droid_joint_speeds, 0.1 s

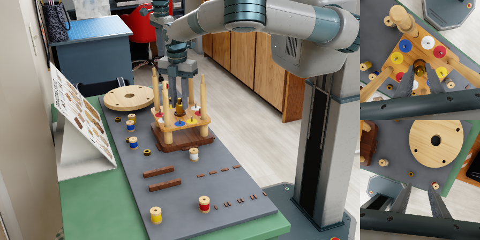R joints 105 58 -96 119 -80 93 48, 517 -314 214, 0 0 -100, 21 -98 0, 45. L joints 111 16 -116 103 -74 67 -56, 562 27 142, 0 0 -100, -70 71 0, 31. Torso joints 735. Base. Camera 917 1204 749, -25 -84 -48, -95 31 -5

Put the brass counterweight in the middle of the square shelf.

[0.00, 0.00, 0.00, 0.00, 0.00, 0.00, 0.00, 0.65, -0.03, 0.00, -0.01, -0.01, -0.02, -0.01, -0.01, 1.00, 0.000, 0.000, 0.000, 0.00]
